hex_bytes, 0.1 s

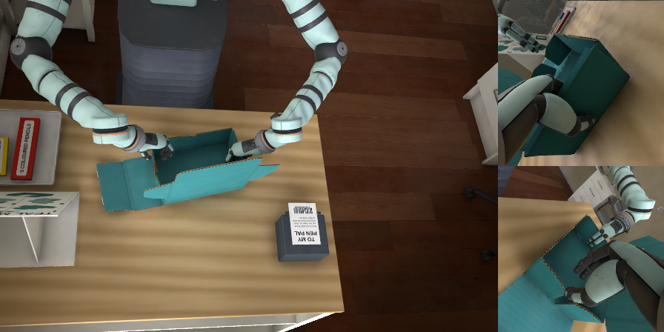R -24 1122 533, 6 99 -9, 95 -3 30, 23, tips 13 22 104, 18 57 105, 3 58 105. L 201 1195 569, -1 99 -12, 99 3 14, 4, tips 15 -30 103, 19 -47 105, 4 -46 103. Base. Camera 1221, 18 89 42, 98 -19 0

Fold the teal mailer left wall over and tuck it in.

7FC7F9806800800800B51800800800800800800800800800800800800800800800FFF800800800800800800800800800800800800
